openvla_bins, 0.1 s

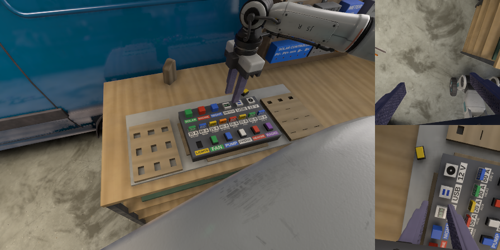R 158 -107 594, 0 60 80, 33 76 -56, 38. L -484 147 175, 0 60 80, 77 -51 38, 128. Base. Head -28 53. Camera 504, 0 -60 -80

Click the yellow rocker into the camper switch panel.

141 117 137 129 120 117 67 128 128 128 128 128 128 255 128 128 128 128 128
